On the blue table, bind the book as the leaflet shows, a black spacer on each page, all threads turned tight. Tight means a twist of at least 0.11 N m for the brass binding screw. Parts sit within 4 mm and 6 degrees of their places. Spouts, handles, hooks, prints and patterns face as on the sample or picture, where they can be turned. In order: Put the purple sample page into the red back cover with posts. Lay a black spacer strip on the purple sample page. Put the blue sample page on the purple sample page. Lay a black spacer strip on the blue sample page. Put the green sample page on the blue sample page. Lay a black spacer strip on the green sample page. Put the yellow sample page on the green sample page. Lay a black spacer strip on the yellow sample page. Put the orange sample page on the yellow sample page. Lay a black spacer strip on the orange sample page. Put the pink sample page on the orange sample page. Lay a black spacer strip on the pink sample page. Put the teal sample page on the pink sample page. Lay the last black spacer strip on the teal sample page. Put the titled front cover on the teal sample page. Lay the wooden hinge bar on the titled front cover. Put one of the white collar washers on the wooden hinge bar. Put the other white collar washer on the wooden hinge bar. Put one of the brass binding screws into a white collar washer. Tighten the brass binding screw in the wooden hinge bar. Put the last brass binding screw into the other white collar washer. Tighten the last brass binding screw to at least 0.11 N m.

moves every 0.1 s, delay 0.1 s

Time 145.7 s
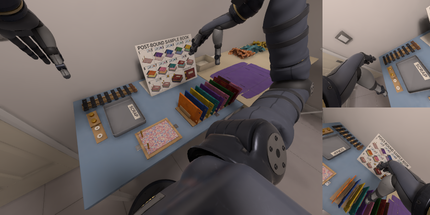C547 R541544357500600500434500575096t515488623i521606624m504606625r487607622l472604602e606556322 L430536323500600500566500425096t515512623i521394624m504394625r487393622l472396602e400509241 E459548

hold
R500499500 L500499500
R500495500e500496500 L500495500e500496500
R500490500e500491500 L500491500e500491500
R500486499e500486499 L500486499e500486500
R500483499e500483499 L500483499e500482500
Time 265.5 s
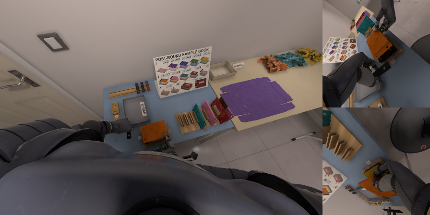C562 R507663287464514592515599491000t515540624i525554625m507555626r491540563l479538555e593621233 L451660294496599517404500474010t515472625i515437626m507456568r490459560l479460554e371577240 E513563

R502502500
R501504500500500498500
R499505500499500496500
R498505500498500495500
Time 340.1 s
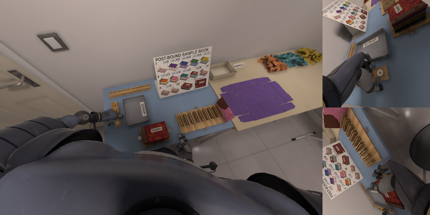C562 R528652284463497593537591518016t515532625i524562625m507563626r491540566l479539559e608612222 L423677313500600500418500442021t517478606i517428608m506457575r490460566l479461559e371579249 E513563

L503509499t500497499i500503499m500500499r500500499
L502511500500500501500t500498500i500502500r501500500
L501511499t500497499i500503499r500500499
L501507500t500500501i500500501r500500501
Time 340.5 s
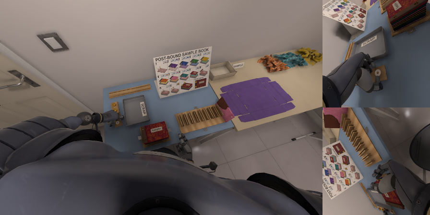C562 R528652284463497593537591518016t515532625i524562625m507563626r491540566l479539559e608612222 L424680313500600500418500442017t517476606i517430607m506457574r491460566l479461559e372582249 E513563

Lt500498499i500503499r500500499
L499500500t500501501i500499501m500500501r500500501
Lt500501500
hold
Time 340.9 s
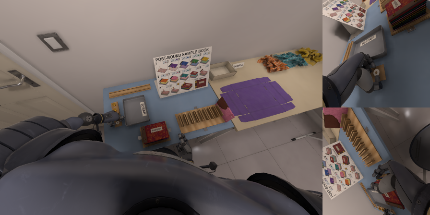C562 R528652284463497593537591518016t515532625i524562625m507563626r491540566l479539559e608612222 L424682313500600500418500442016t517475606i517432607m506457574r490460566l479461559e373583248 E513563

Lt501496500i501504500
Li501505500
Li501505500
Lt500498500i500505500
Lt500498500i500505500
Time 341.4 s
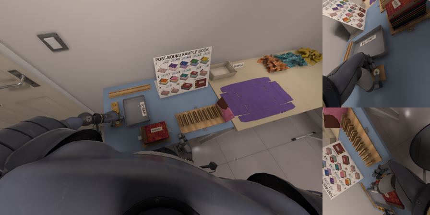C562 R528652284463497593537591518016t515532625i524562625m507563626r491540566l479539559e608612222 L424682313500600500418500442011t517472606i518436608m506457575r490460567l479461559e373583248 E513563

Lt500498500i500505500
Lt500500499i500502499m500500499r500500499
Lt500497498i501503497m500500497r500500497l500499498
Ll500500497
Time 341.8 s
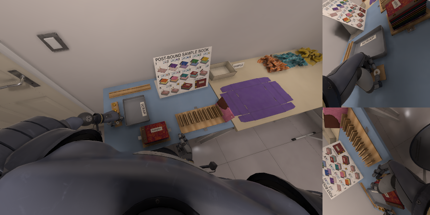C562 R528652284463497593537591518016t515532625i524562625m507563626r491540566l479539559e608612222 L424682313500600500418500442009t517471607i518439609m507457574r490460566l479461559e373583248 E513563

Lt500496498i501505498m500500497r500500497
Lt500497499m500500497r500500497l500500498
Lm500500497r500500497l501499498
Lm500500497r500500497l501499498
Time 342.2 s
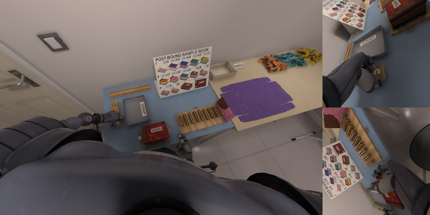C562 R528652284463497593537591518016t515532625i524562625m507563626r491540566l479539559e608612222 L424682313500600500418500442008t518470606i518438608m507457570r490460562l479461556e373583248 E513563

hold
Lm500500497r500499498l500499498
Ll501501500
Li501505498l501501500
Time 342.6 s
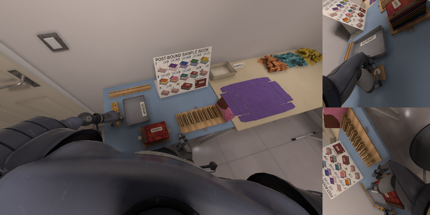C562 R528652284463497593537591518016t515532625i524562625m507563626r491540566l479539559e608612222 L424682313500600500418500442008t518470607i518438608m507457566r491459559l479459553e373583248 E513563

hold
hold
hold
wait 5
L500495500
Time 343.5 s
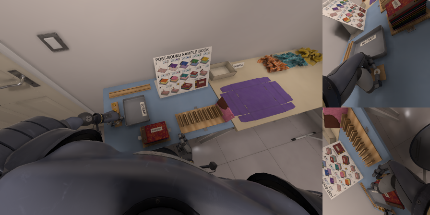C562 R528652284463497593537591518016t515532625i524562625m507563626r491540566l479539559e608612222 L424682313500600500418500442008t518470607i518438608m507457566r491459559l480461554e373583248 E513563

L501489500
L505485499500501500500
L511485495500503499500
L524485491501510499500
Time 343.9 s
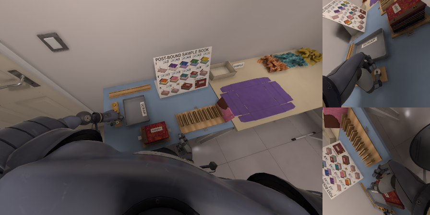C562 R528652284463497593538591518016t515532625i524562625m507563626r491540566l479539559e608612222 L425677313500600500418500443008t518470607i518438608m507457566r491459559l480461554e371580249 E513563

L537486486502517499500
L547486484502519499500
L551487482501519499500
L553487482500518500500
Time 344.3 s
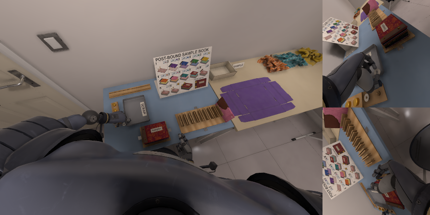C562 R528652284463497593538591518016t515532625i524562625m507563626r491540566l479539559e608612222 L442671307501600502407502464008t518470607i518438608m507457566r491459559l480461554e371580251 E513563

L553486483500518500500
L552487485499519500500
L548490487498520500500e524536514
L535497491498518501500
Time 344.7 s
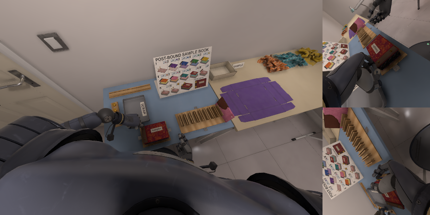C562 R528652284463497593538591518016t515532625i524562625m507563626r491540566l479539559e608612222 L464666300501600501400501492008t518470607i518438608m507457566r491459559l480461554e377592255 E513563

L520504495499513501500
L508505498499507500500
hold
L500500500
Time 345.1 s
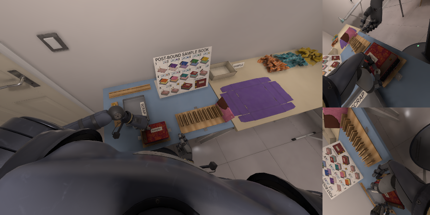C562 R528652284463497593537591518016t515532625i524562625m507563626r491540566l479539559e608612222 L472666298500600500400500508008t518470607i518438608m507457566r491459559l480461554e384601260 E513563

hold
hold
L500502501
L499505501
L500506501
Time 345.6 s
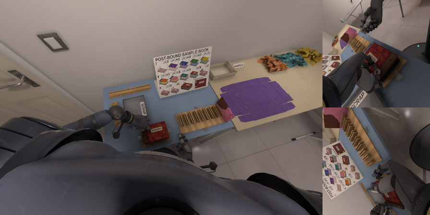C562 R528652284463497593537591518016t515532625i524562625m507563626r491540566l479539559e608612222 L472667298500600499400500508008t518470607i518438608m507457566r491459559l480461554e385601260 E513563

L500505500
L500504500
L500503500
hold
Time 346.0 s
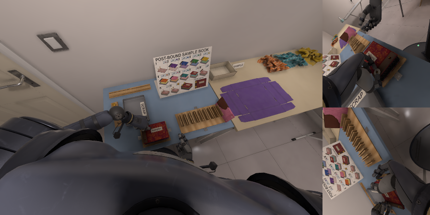C562 R528652284463497593537591518016t515532625i524562625m507563626r491540566l479539559e608612222 L472669298500600499400500508008t518470607i518438608m507457566r491459559l480461554e385602260 E513563

hold
hold
Lt500499499i500503499
Lt500499500i500501500
Lt500502500i500498500
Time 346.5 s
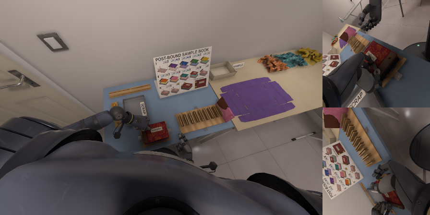C562 R528652284463497593537591518016t515532625i524562625m507563626r491540566l479539559e608612222 L472669298500600499400500508008t518470607i518438608m507457566r491459559l480461554e386602260 E513563

Lt500504501i500497500
Lt500505500i500494500m500500501r500500501l500500501
Lt499508500i499491500m500500504r500500503l500501502
Lt499506499i499493499m500500506r500501504
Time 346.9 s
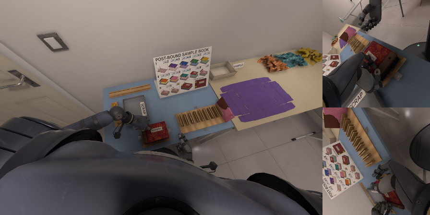C562 R528652284463497593537591518016t515532625i524562625m507563626r491540566l479539559e608612222 L472669298500600499400500508013t518473607i518435609m507457566r491459559l480461554e385602260 E513563

Lt499503499i499496499m500500506r499500504l500500502
Lm500500504r499500503l500500502
hold
L499495500m500500501r500500502l500500502
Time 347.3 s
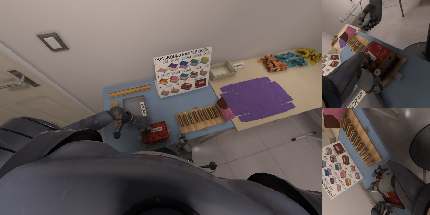C562 R528652284463497593537591518016t515532625i524562625m507563626r491540566l479539559e608612222 L472669298500600499400500508022t517479606i517428608m507457573r490460564l479461557e385602260 E513563

L498487501
L490487507501496500500m500500501
L478494516501489500500l500500501
L466503523500483500500
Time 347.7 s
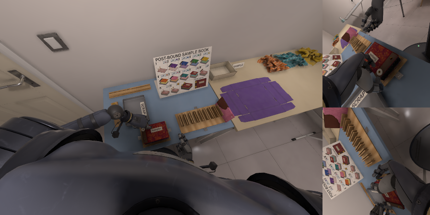C562 R528652284463497593537591518016t515532625i524562625m507563626r491540566l479539559e608612222 L470665300500600500400500506022t517479606i517428608m507457574r490460566l479461559e383599260 E513563

L458508527500482500500
L454510527500483500500e486479494
L453510527501485500500
L453510525501485501500
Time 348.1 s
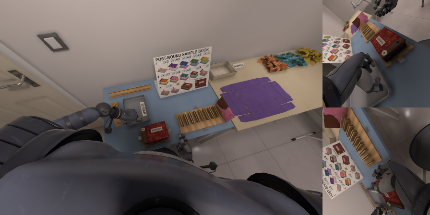C562 R528652284463497593537591518016t515532625i524562625m507563626r491540566l479539559e608612222 L454668310500600500402500481022t517479606i517428608m507457574r490460566l478461559e377590258 E513563

L452510524500485501500
L452510522500485500500
L452510521500484500500
L459510516500484500500
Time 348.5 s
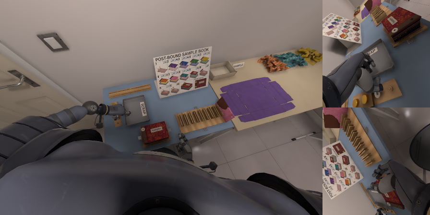C562 R528652284463497593537591518016t515532625i524562625m507563626r491540566l479539559e608612222 L433672321500600500409500459022t517479606i517428608m507457574r490460566l478461559e373583256 E513563

L472511510500487500500
L485509504500491501500
L494504502500496501500
hold
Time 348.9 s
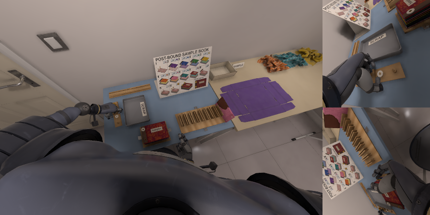C562 R528652284463497593538591518016t515532625i524562625m507563626r491540566l479539559e608612222 L420676326500600500418500442022t517479606i517428608m507457574r490460566l478461559e373584254 E513563

hold
L501500499500500500500
hold
L501502499t500498500i500502500
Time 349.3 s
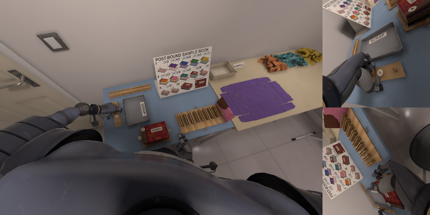C562 R528652284463497593538591518016t515532625i524562625m507563626r491540566l479539559e608612222 L419677325500600500419500442022t517479606i517428608m507457574r490460566l478461559e373584254 E513563

L502507499t500494499i500506498m500500498r500500499l501499499
L502511499t500498500i500502500m499500500r500500501l501500500
L502512499t501494498i501505498m500500498r500500498l500500499
L501509499t500501500i500501500m500500501r500500501l500500501
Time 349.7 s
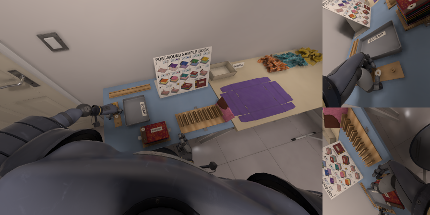C562 R528652284463497593537591518016t515532625i524562625m507563626r491540566l479539559e608612222 L420680325500600500419500442016t517475606i517431607m506457573r490460566l479461559e374586253 E513563

Lt500501501i500499501
Lr500500501
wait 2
Lt500495500i500505500
hold
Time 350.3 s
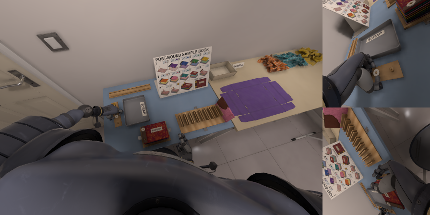C562 R528652284463497593537591518016t515532625i524562625m507563626r491540566l479539559e608612222 L420681325500600500419500442016t517475607i517431608m506457574r490460566l479461560e375588253 E513563

Lt501496500i501505500
Lt501498500i501505500
Li500505500
Lt500498500i500505500
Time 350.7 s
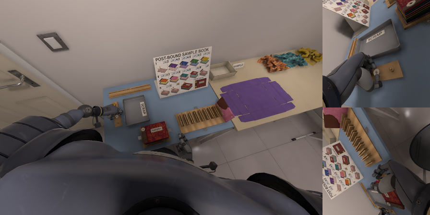C562 R528652284463497593537591518016t515532625i524562625m507563626r491540566l479539559e608612222 L420681325500600500419500442008t518470607i518437608m506457574r490460566l479461560e375588253 E513563

Lt499500499i500501499
Lt500497498i501503498m500500497r500500497l500500498
Ll501500497
Lt501496498i501505498m500500497r500500497
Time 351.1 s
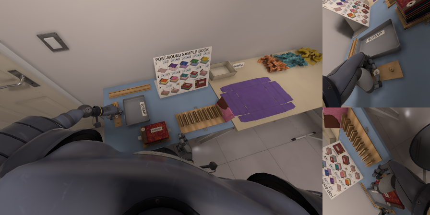C562 R528652284463497593537591518016t515532625i524562625m507563626r491540566l479539559e608612222 L420681325500600500419500442008t517471607i518439608m506457573r490460566l479461559e375588253 E513563

Lt500496498m500500497r500500497l501500497
Lm500500497r500500497
Lm500500497r500500497l500500498
L500501500
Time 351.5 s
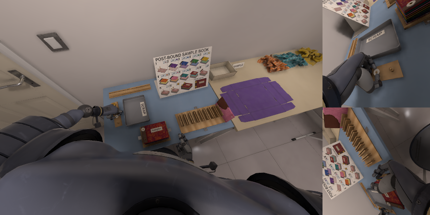C562 R528652284463497593537591518016t515532625i524562625m507563626r491540566l479539559e608612222 L420681325500600500419500442008t518470607i518438608m506457569r490460561l479461555e375588253 E513563

Lm500500497r500499498l500499498
Lt500498499i501505498l501501500
Ll501501500
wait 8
L500495500
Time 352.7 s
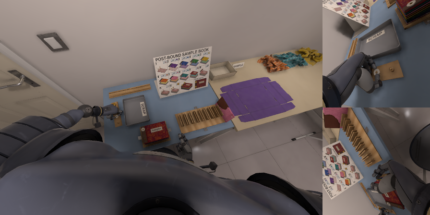C562 R528652284463497593537591518016t515532625i524562625m507563626r491540566l479539559e608612222 L420681325500600500419500442008t518470607i519438608m506457565r491459559l479461554e375588253 E513563

L500490500
L503486499
L508486495500501500500
L518487488500507499500
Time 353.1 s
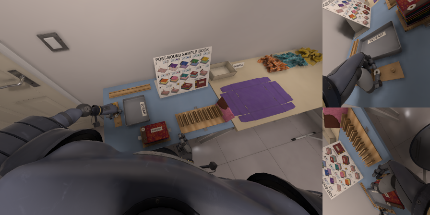C562 R528652284463497593538591518016t515532625i524562625m507563626r491540566l479539559e608612222 L421678325500600500419500442008t518470607i519439608m506457565r491459559l479461554e374585253 E513563

L528488481501514497500
L536489475501516497500
L541490471500515498500
L542491469500514499500
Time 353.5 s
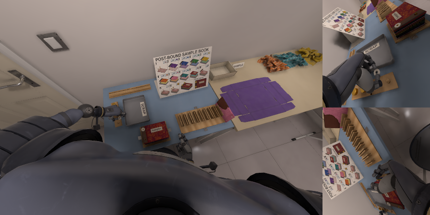C562 R528652284463497593538591518016t515532625i524562625m507563626r491540566l479539559e608612222 L432673317503600501410503456008t518470607i519439608m506457565r491459559l479461554e372582253 E513563

L542491469500514499500
L542491468500513499500
L542491468500512500500
L541492467500512500500e512521491
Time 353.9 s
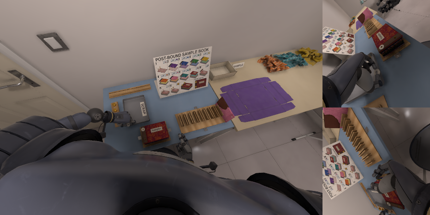C562 R528652284463497593538591518016t515532625i524562625m507563626r491540566l479539559e608612222 L450669304504600500403504475008t518470607i519439608m506457565r491459559l479461554e373584253 E513563

L541492467500513500500e515524491
L539493467500514501500e517526494
L537495470500515502500e519527497
L529500476500512502500
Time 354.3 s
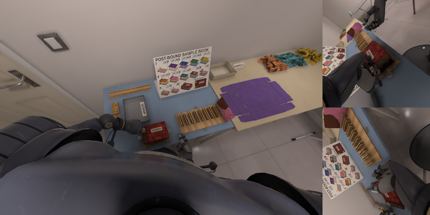C562 R528652284463497593537591518016t515532625i524562625m507563626r491540566l479539559e608612222 L467666290503600500400503494008t518470607i519439608m506457565r491459559l479461554e379594250 E513563

L519503483500509501500
L509503491
hold
L500501500500500500500
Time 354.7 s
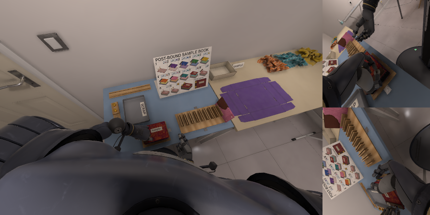C562 R528653284463497593537591518016t515532625i524562625m507563626r491540566l479539559e608612222 L476666282500600500400500508008t518470607i519439608m506457565r491459559l479461554e385602249 E513563

hold
hold
L500502500
L499505501
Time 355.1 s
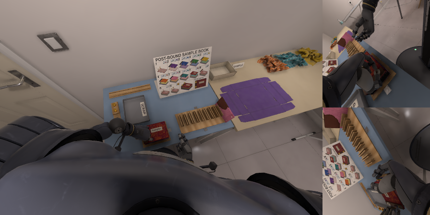C562 R528653284463497593537591518016t515532625i524562625m507563626r491540566l479539559e608612222 L476667282500600500400500508008t518470607i519439608m506457565r491459559l479461554e385602249 E513563

L500505501499500500500
L500504500
L500504500
L500504500
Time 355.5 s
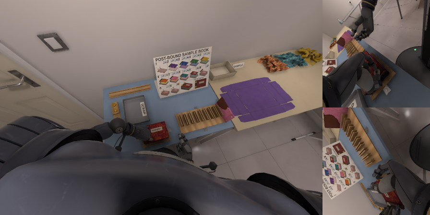C562 R528652284463497593537591518016t515532625i524562625m507563626r491540566l479539559e608612222 L476668282500600499400500508008t518470607i519439608m506457565r491459559l479461554e386602249 E513563

hold
hold
hold
Lt500499499i500502499
Lt501500500i500501500
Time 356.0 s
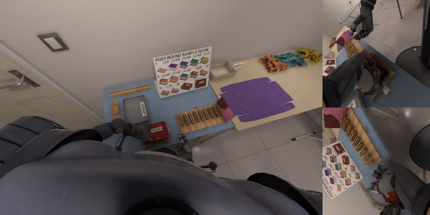C562 R528653284463497593537591518016t515532625i524562625m507563626r491540566l479539559e608612222 L476670282500600499400500508008t518470607i519439608m506457565r491459559l479461554e386603249 E513563

Lt500502500i500498500
Lt500503500i500497500
Lt499506501i499493500m500500501r500500501l500500501
Lt498507499i498490499m500500505r500500502l500500503
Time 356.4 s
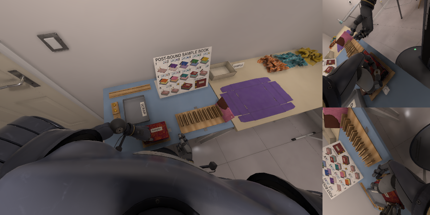C562 R528653284463497593537591518016t515532625i524562625m507563626r491540566l479539559e608612222 L476669283500600499400500508010t519472607i519437608m506457565r491459559l479461554e386603249 E513563

Lm500500506
Lm500500506r500500502l500500503
Li500499500m500500504r500500502l500500503
hold
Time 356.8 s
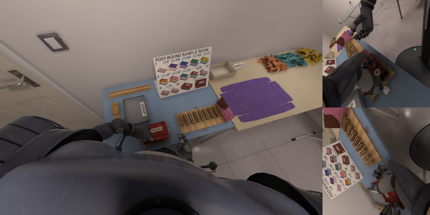C562 R528653284463497593537591518016t515532625i524562625m507563626r491540566l479539559e608612222 L476669282500600499400500508022t517479606i517427607m506457571r491459561l479461557e386603249 E513563

L500496500r499500502
L500490500r499500502
L500489500m500499501r500500502
L500494500r500500502
